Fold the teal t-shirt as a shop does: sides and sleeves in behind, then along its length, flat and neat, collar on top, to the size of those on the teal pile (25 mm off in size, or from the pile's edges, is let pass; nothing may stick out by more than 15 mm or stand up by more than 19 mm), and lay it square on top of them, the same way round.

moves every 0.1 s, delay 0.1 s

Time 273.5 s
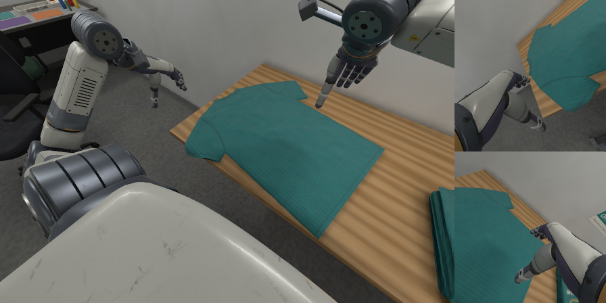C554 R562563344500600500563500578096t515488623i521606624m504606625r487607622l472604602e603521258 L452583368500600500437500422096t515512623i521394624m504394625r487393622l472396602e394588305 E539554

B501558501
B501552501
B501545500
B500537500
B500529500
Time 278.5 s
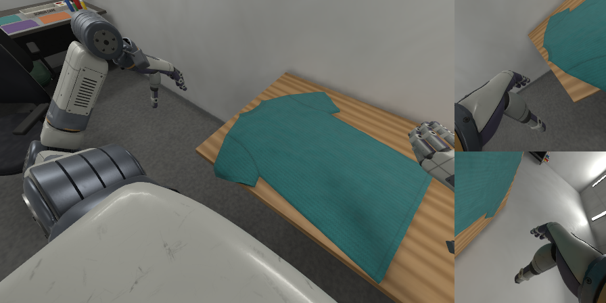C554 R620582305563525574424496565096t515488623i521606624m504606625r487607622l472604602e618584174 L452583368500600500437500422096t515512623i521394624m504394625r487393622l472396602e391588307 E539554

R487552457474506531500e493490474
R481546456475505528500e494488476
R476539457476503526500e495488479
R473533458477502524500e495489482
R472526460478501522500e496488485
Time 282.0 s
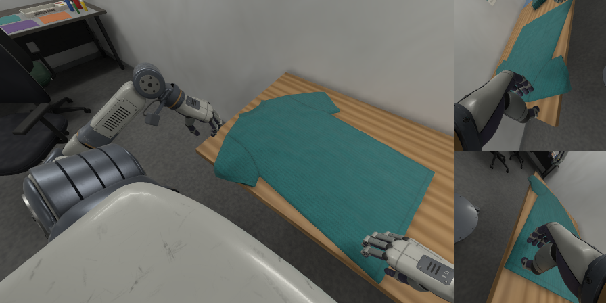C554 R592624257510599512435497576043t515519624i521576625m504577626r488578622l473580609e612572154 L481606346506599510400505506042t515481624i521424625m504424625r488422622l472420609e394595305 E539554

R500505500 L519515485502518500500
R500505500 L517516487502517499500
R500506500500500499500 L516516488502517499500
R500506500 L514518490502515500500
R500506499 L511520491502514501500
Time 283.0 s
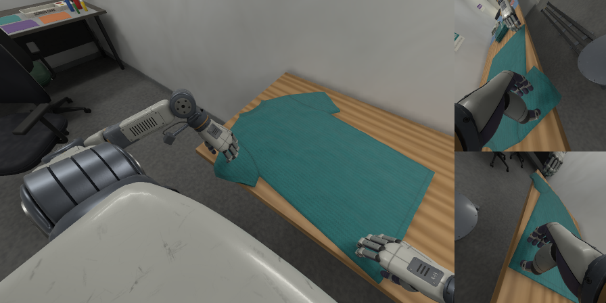C554 R592629257511599513435497576045t515517625i521577625m504577625r488578622l473580609e611574153 L493624336510599513415502553046t515484624i521423625m504423625r488422622l472420609e398594313 E539554

R500505500 L506521494502512501500
R500503500 L504513496
L501505499500503500500
R500500499 L500500500
L500500500
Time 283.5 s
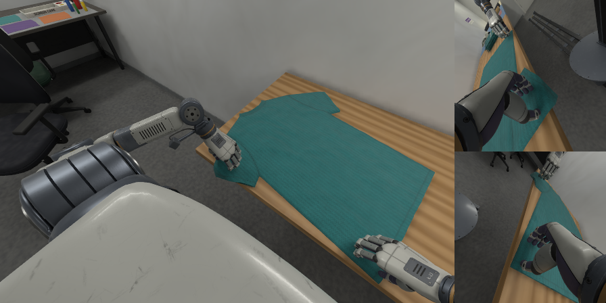C554 R592631257510599513435497576045t515517625i521577625m504577625r488578622l473580609e610575153 L495631335511599513423500564046t515484624i521423625m504423625r488422622l472420609e401596314 E539554

hold
R500501500 L500501500
R500503500 L500503500
R500505500 L500505500
R500506501 L500506500
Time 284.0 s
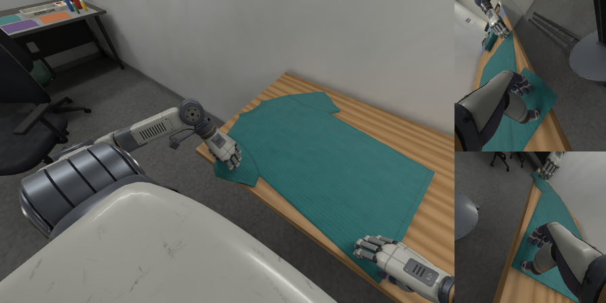C554 R592632257511599513435497576045t515517625i521577625m504577625r488578622l473580609e610575153 L495632334511599513423500564046t515484624i521423625m504423625r488422622l472420609e401596314 E539554

R500506500 L500506500
R500506500 L500506500
R500505500 L500505500
hold
hold
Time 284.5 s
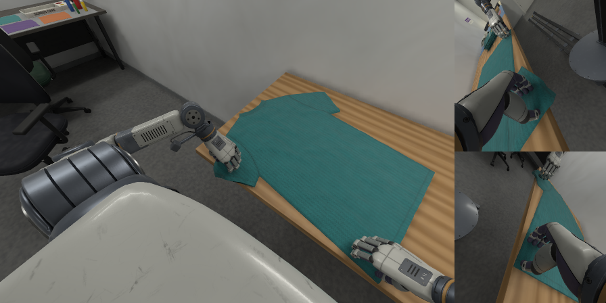C554 R592634257510599513435497576046t515517625i521577625m504577625r488578622l473580609e610577154 L495634335511599513423500564046t515484624i521423625m504423625r488422622l472420609e401597313 E539554

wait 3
Rt501499499
R500501500
R500503500 L500503500
R500503500t501500500 L500504500i500499500
hold
Rt501500501
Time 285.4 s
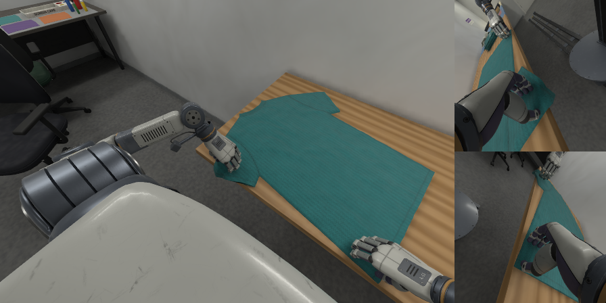C554 R592634257511599513435497576046t514516624i521577625m504577625r488578622l473580609e610577154 L496634335511598513423501564046t515484624i521423625m504423625r488422622l472420609e401597313 E539554

hold
Rt502500501 Lt500499500
Li501498501
hold
Rt501505500i500495500m500496500r500495500l500495500 Lt500494500i501504501m500504501r500505500l500505500
R500502501 L500503501i500505500
R499502502i500495500m500496500r500495500l500495500 Li500505500m500505500r500505500l500505500
Rt501505500i500495500m500496500r500495500l500495500 Lt500495500i500506500m500506500r500505500l500505500
R498502503i500495500m500496500r500495500l500495500 Li500506500m500506500r500505500l500505500
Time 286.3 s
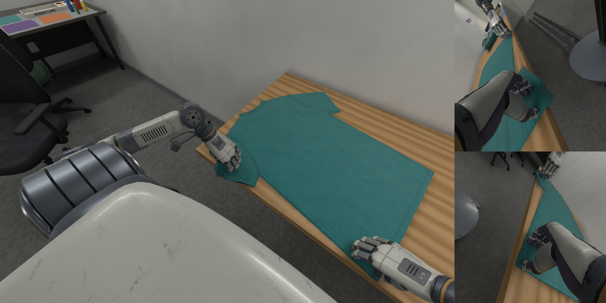C554 R591634257511598513435497576039t514519624i521572625m504573625r488573622l473575609e609578154 L496634335512598513423501564037t515479625i521426626m504428626r488427622l472426609e401597313 E539554

Rt501505500i500495500m500496500r500495500l500495500 Lt500496500i500506500m500505500r500505500l500505500
R498502502t501505500i500495500m500496500r500495500l500495500 L500503502t500495500i500507500m500506500r500505500l500505500
R498502502t501506500i500495500m500496500r500495500l500495500 Lt500495500i500507500m500506500r500505500l500505500
R498502503t501506500i500494500m500496500r500495500l500495500 Lt500495500i500507500m500506500r500505500l500505500
R498502503t501506500i500494500m500496501r500495500l500495500 L499504502t500495500i500508500m500506500r500505500l500505500
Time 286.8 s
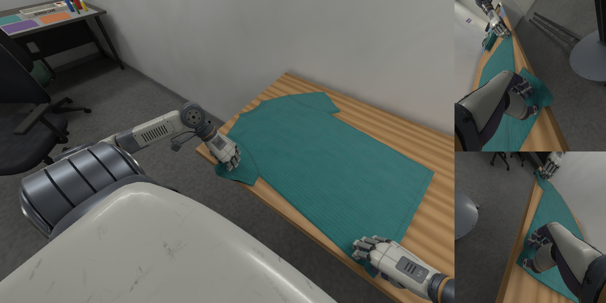C554 R591634258511598513435497576028t514523625i521566626m504567625r488565622l473568609e609579155 L496634335512598513423501564024t515473625i521431626m504436626r488435622l472433609e401597314 E539554

R498502502t501506500i500494500m500496501r500495500l500495500 Lt500495499i500508499m500506499r500505500l500505500
R498502502t501506500i500493500m500495500r500494500l500495500 Lt500495500i500503499m500506500r500505500l500505500
R498502502t501506500i500493500m500494500r500494500l500495500 L499504502t500495500m500506500r500505500l500505500
R498502502t501506499i500492499m500494499r500494500l500495500 L499503502m500505500r500505500l500505500
R498502502t501506500i500491499m500494500r500494500l500495500 Lt500495500m500506499r500506500l501505500
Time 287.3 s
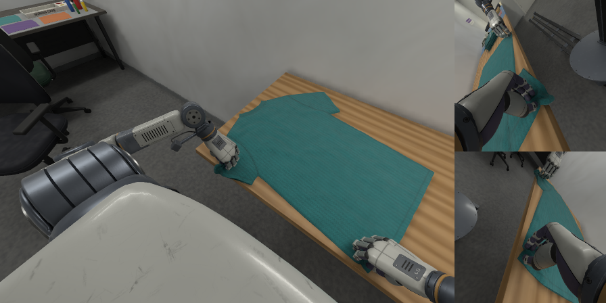C554 R590634259511598514435497576012t514532625i521557627m504559626r488556622l473559609e609581156 L496634335512598513423501564009t515465625i520437625m504446626r488443622l472442609e401597314 E539554

R499502502t501506500i500492499m500495500r500494500l500495500 L499503502t500494500m500506499r500506500l501505500
R499502502i500493498m500495500r500494500l500495500 Lt500494500m500506500r500506500l500505500
R499502502t501507499i500494498m500494499l500495500 L500503502t500493499m500505499r500505500l500505500
R498502502t501504499i500498499m500494499l500495500 L500503502t500491499m500503499l500504500
Rt501504499m500494500l500497500 Lt501490497i500503499m500505497r500499499l501500500
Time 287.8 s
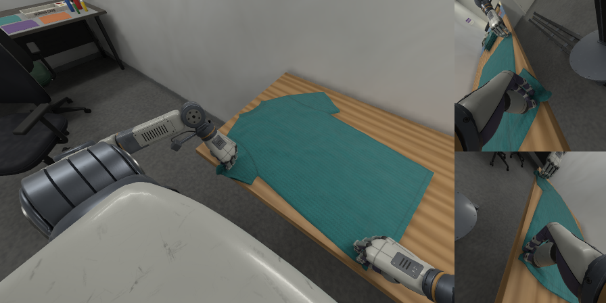C554 R589634260511598514435497576002t514533626i521549625m504552626r488548622l472551609e609583157 L496634335511598513423500564004t515462626i521436625m504450627r487452622l472449609e401597314 E539554

Rt501513497i499494498m500498499 Lt502476490i500511497m501509495
Rt503528489i498487494m501495496 Lt505463480i500519493m502514492r500499500l500499500
Rt506542480i497481490m501491493 Lt505461477i499520492m502515492
Rt506543477i496478488m501489493
Lt504466479
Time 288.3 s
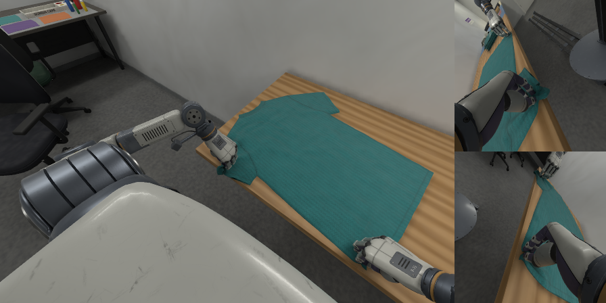C554 R589634260511599513435497576000t514537625i522549625m505551625r488548622l472549609e609583156 L496634336511598513423500564000t517454623i520438625m504452625r488451622l472449609e401597314 E539554

hold
hold
hold
R500499500 L500500501
R500497500 L500497501
R501495500 L500495501
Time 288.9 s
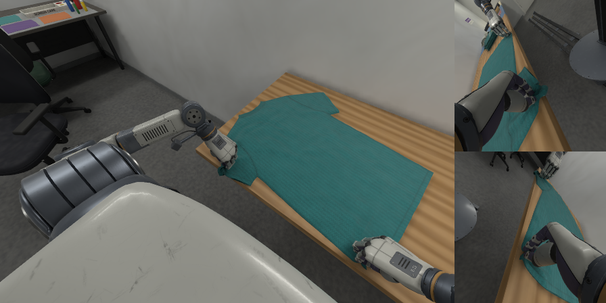C554 R589634260510599513435497576000t514537625i522549625m506551625r488548622l472549609e609582156 L496634336511599513423500564000t518454623i519438625m505452626r488451622l472449609e401597314 E539554

R501493500 L500493500t503467480
R500492500499500501500 L500491499499500501500
R499491500497500503500 L500490499497500503500
R500490500495500504500 L500489499496500504500
R500490500495500504500 L501488500495500504500
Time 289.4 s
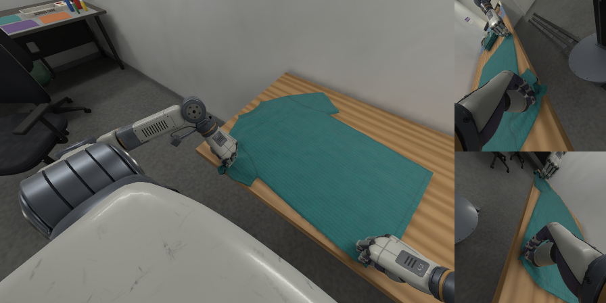C554 R589630260507599510435497576000t514537625i522549625m506551625r488548622l472549609e610582158 L496629335508599510423500564000t518454623i519438625m505452626r488451622l472449609e402595317 E539554

R500491499495500503500 L501488499495500504500
R500491499496500503500 L500489499496500504500
L500493499497499502500
R500498500499500501500
L500500500500500500500
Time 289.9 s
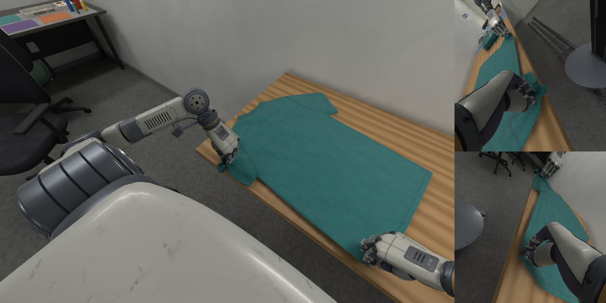C554 R589626259504600504435499576000t514537625i522549625m506551625r488548622l472549609e612582160 L496625334503600504422500563000t518453623i519438625m505452626r488451622l472449609e405594321 E539554

hold
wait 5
R500499497498500502500 L498499495498500502500
R499499494497499503500 L496498490496499503500
R499498492497498503500 L495497487495499504500
R498499492497498503500 L495497486496500504500
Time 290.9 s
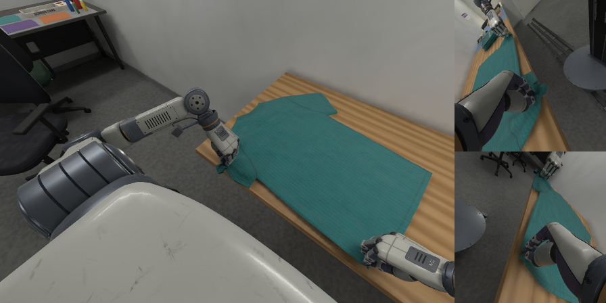C554 R588626258501600502434499575000t514537625i522549625m506551625r488548622l472549609e612581160 L495625332501600501422500563000t517453623i519438625m505453625r488451622l472449609e404594321 E539554

R498499492496499503500 L495496486496500504500
R498499493496499503500 L495497487495499504500
R498498493496498503500 L495497487495499504500
R498498492496498504500 L495497487495500504500
R498499492496498504500 L495497487496500503500
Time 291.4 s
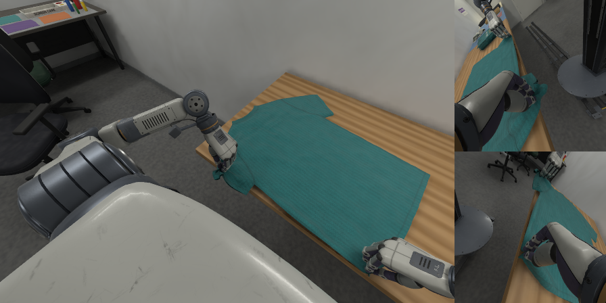C554 R587625254496600496432500574000t514537625i522549625m506551625r488548622l472549609e612580159 L492623326494600494422499562000t517453623i519438625m505454625r488451622l472449609e403592321 E539554

R499499492497499503500 L495497487496499503500
R499499493497499503500 L494497487495499504500
R498498492496498503500 L494497487495500504500
R498499493496498504500 L495497487495500504500
R498499493496498503500 L495497487495500504500
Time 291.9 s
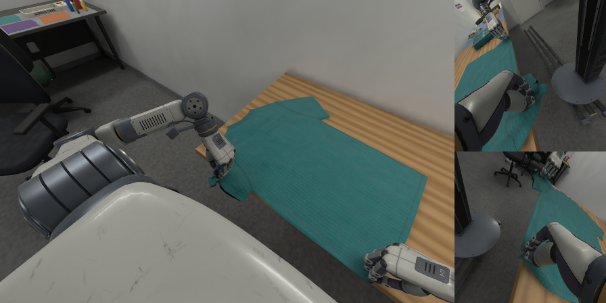C554 R586625250490599489430501571000t514537625i522549625m506551625r488548622l472549609e613578159 L489622318488598486422499562000t517453623i519438625m505454625r488451622l472449609e402591321 E539554

R498499492497498503500 L495497487495499504500
R498498492497498503500 L495497487496499504500
R498499492496499503500 L495497487496499504500
R499499493496499503500 L495497487495500504500
R499499493496498504500 L495497487495500504500
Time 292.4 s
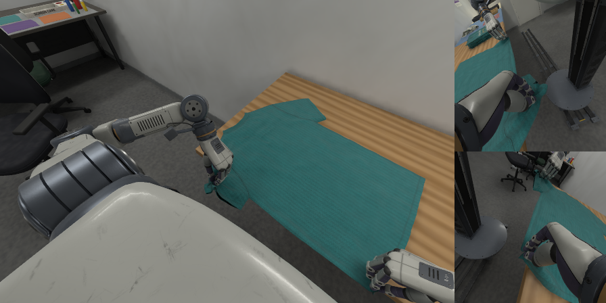C554 R585624246485597483428501570000t514537625i522549625m506551625r488548622l472549609e613577158 L486620311482596478421499561000t517453623i519438625m505455625r488451622l472449609e401590321 E539554

R498499492496498504500 L495497487495500504500
R497499492496498503500 L494497486496500504500
R498499492496498503500 L494497487496499504500
R498498493497499503500 L495497487496499504500
R498499493497499503500 L496498488495499503500
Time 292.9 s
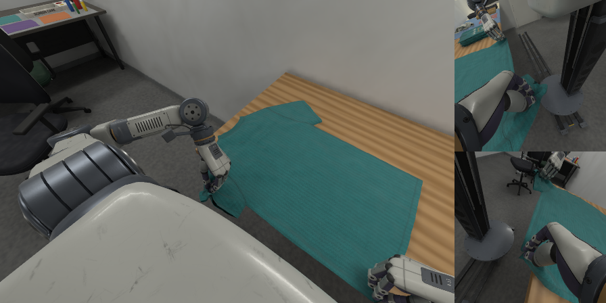C554 R584623242480595476426501567000t514537625i522549625m506551625r488548622l472549609e613576158 L484618305475592471421498561000t517453623i519438625m505455625r488451622l472449609e400588321 E539554

R499499495498499502500 L497499492497500502500
hold
hold
L500500500
hold
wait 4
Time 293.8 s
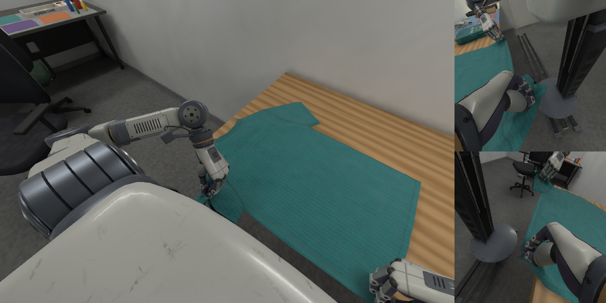C554 R583623240478594474425501566000t514537625i522549625m506551625r488548622l472549609e613576158 L483618302473591468421498561000t517453623i519438625m505455625r488451622l472449609e399588320 E539554

R501498501499500501500 L502495503499500501500
R503496503 L505490505
R505494505498500501500 L508486508499499502500
R505494505498500501500 L509485510499499502500
R505493505497500502500 L509484511498499502500
R505493506 L510484511498499502500
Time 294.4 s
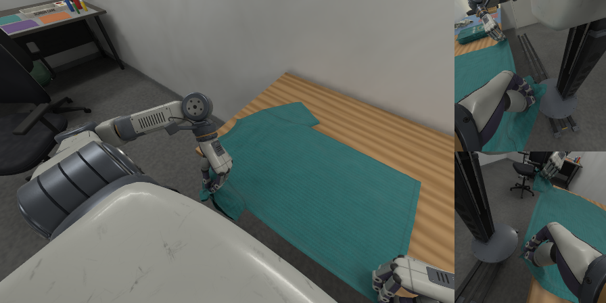C554 R585621242477593471425502566000t514537625i522549625m506551625r488548622l472549609e614579161 L486612305471590466420498560000t517453623i519438625m505455625r488451622l472449609e405589325 E539554

R506492507497501502500 L511484512498499503500
R507492507497501502500 L512483513498499503500
R508492508497500502500 L513482515498498503500
R508492508497500502500 L514482516498498503500
R508492509497500502500 L515482517498499503500e524498517
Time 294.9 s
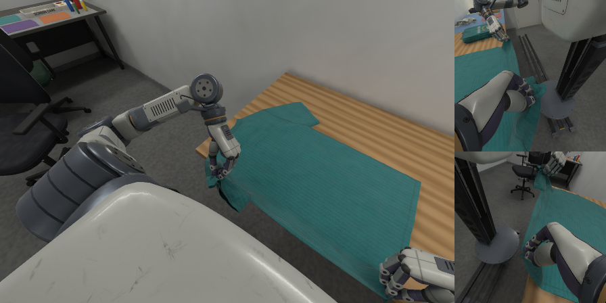C554 R588617245473591467425502567000t514537625i522549625m506551625r488548622l472549609e616583168 L491604312468587462419496559000t517453623i519438625m505455625r488451622l472449609e416591333 E539554

R509493509497501502500 L516482519498499503500e522492519
R510494510497501502500 L518483521498499503500e521483522
R511494511497500503500 L519485522498499503500e521484520
R511495512496500503500 L521489524498498503500e522485518
R511498512496500502500 L522493525498498503500e524489516
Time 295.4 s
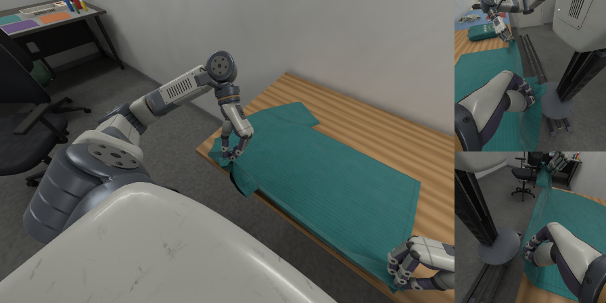C554 R593613250469587463426503567000t514537625i522549625m506551625r488548622l472549609e617586176 L500595321464584458418494557000t517453623i519438625m505455625r488451622l472449609e427585342 E539554

R512500513496501502500 L522497526497498503500e524488515
R512500513497501502500 L523499526497499503500e525491513
R511501513497501502500 L523502527498499503500e526492511
R511502512497500502500e504501518 L523505526498499503500e526491511
R511504512496500503500e506496516 L521509525498498503500e524493508
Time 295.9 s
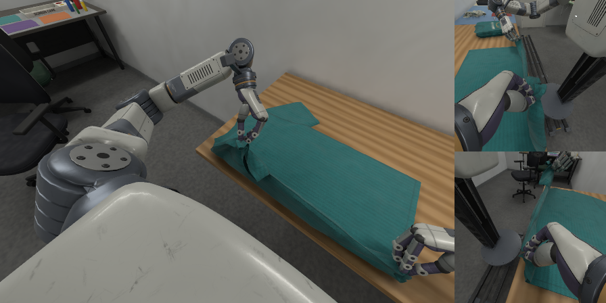C554 R598613256465584458427504568000t514537625i522549625m506551625r488548622l472549609e619589186 L511594334461579454417492556000t517453623i519438625m505455625r488451622l472449609e440581349 E539554

R511505511496500503500 L520513524498498503500e523494507
R510507511497501502500 L519517522498498503500e522494506
R510509510497501502500e502500514 L518519521498499503500e523496505
R509510509497500502500e503497513 L516520519499499503500
R508510508497500502500e503497513 L516520518499499503500
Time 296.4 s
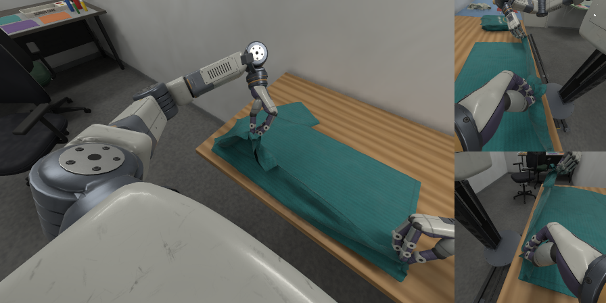C554 R603616261461579453427505568000t514537625i522549625m506551625r488548622l472549609e621588193 L521602346458575449416490554000t517453623i519438625m505455625r488451622l472449609e451579352 E539554

R507509508497500502500e501500512 L514521516498499503500
R507509507497501502500e501501513 L514520515498499503500
R507509507497501502500e501500512 L513520514499499503500
R507509506497500502500e501499511 L512520513499499503500
R506509506498500502500e501498511 L511519512499499502500
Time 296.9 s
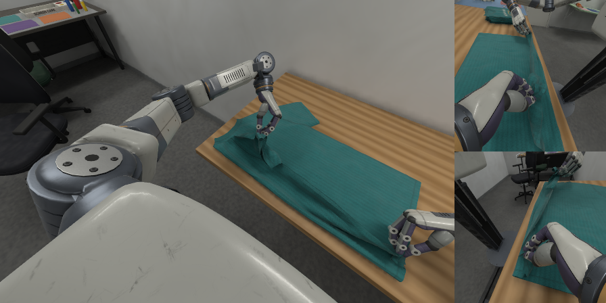C554 R607620265458575449427506568000t514537625i522549625m506551625r488548622l472549609e621588198 L527611353455571446416487553000t517453623i519438625m505455625r488451622l472449609e461580351 E539554

R506509506498500501500e501498510 L510519512499499502500
R505508505498501501500e501499509 L509517510499499502500
R504507504498500501500 L508517509499499502500
R504506504498500501500 L507516507499499502500
R504506503498500501500 L505515506499499502500
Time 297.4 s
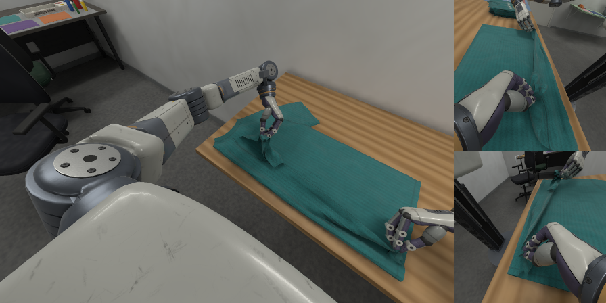C554 R609624267456572446427506568000t514537625i522549625m506551625r488548622l472549609e621588204 L532620358453568443416485551000t517453623i519438625m505455625r488451622l472449609e474580349 E539554

R502504502 L503509504
hold
R500500500
hold
hold
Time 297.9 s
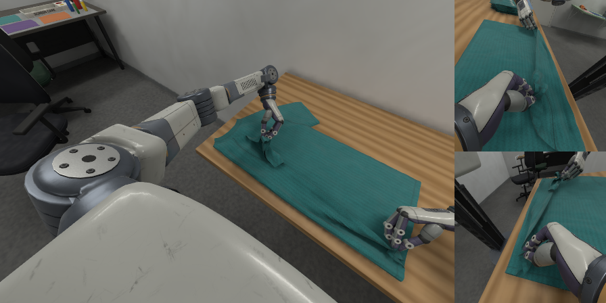C554 R610626268455571445427507568000t514537625i522549625m506551625r488548622l472549609e621588205 L533623360453567443415484551000t517453623i519438625m505455625r488451622l472449609e477580349 E539554

hold
hold
R497495496 L493489492
R493491493 L485478483
R491487490 L479471478e455500507
R490487490 L479471477e458492507
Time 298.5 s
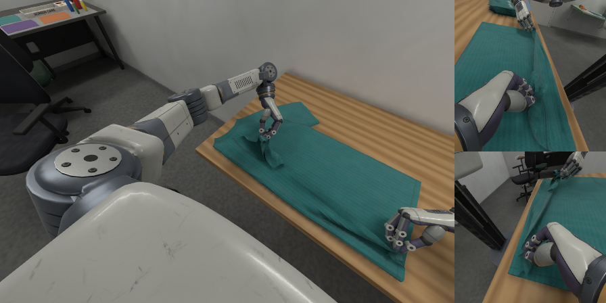C554 R608623266456571445427507568000t514537625i522549625m506551625r488548622l472549609e621587202 L529617354453567443416484551000t517453623i519438625m505455625r488451622l472449609e466581350 E539554

R492488491 L480472478e463490506
R492489491 L481473479e467492503
R492488491 L481472479
R491488491 L480471478
R491487491 L480471478
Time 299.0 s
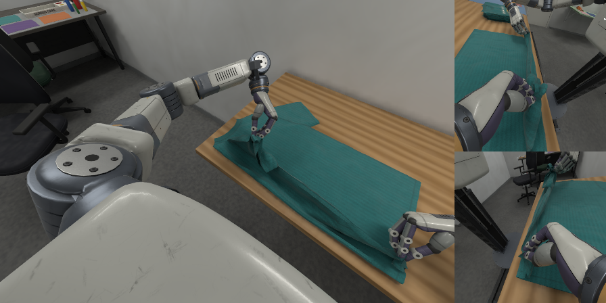C554 R604617261456571445427507568000t514537625i522549625m506551625r488548622l472549609e622585196 L519603344453567443415484551000t517453623i519438625m505455625r488451622l472449609e449577352 E539554

R492488491 L481472478
R492488491 L481472479
R492489491500500501500 L481475479
R492496491 L485487484
R492505492 L489501489
